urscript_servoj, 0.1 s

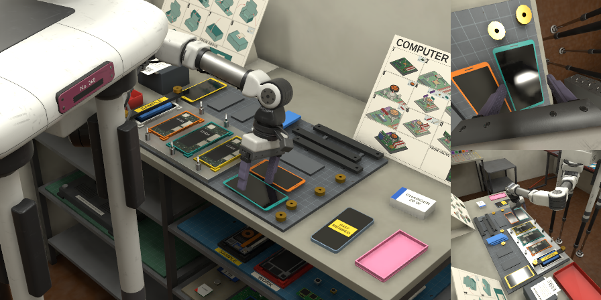R joints -25 94 99 120 76 84 16, 530 -219 895, -25 8 -96, -91 31 26, 83. Torso joints 672. Base. Camera -774 -891 1929, 73 42 -54, 49 -87 -2
servoj([-0.4318, 1.6439, 1.7298, 2.0918, 1.3246, 1.4629, 0.2812])
rq_move(63)
set_torso([0.672])
set_base([0.000, 0.000, 0.0000])

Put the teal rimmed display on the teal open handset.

servoj([-0.4286, 1.6437, 1.7294, 2.0834, 1.3238, 1.4646, 0.2863])
